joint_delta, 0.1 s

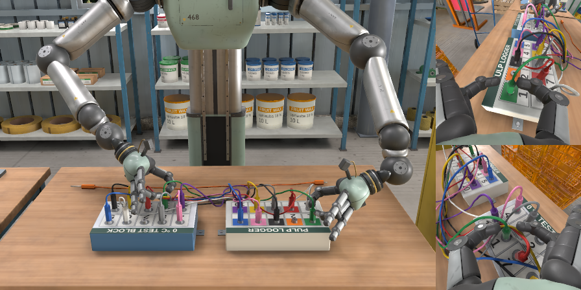R joints 30 53 -69 98 -14 1 129, 536 -111 106, 46 71 -54, 87 -49 10, 24, tips 0 -22 129, 23 101 130, 0 20 130, -23 103 129. L joints 54 43 -97 44 -16 65 126, 595 263 94, 17 -90 -40, -98 -18 -1, 25, tips 0 22 129, 23 -101 131, 0 -21 131, -23 -100 131. Torso joints 881. Base. Camera 1563 67 671, -92 -3 -38, -3 100 -2

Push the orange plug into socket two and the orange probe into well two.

R499502500502501500500499t500500500i500502498m500500500r500500500 L500503500505499499500499t500500500i500498498m500500500r500497497 B500500500
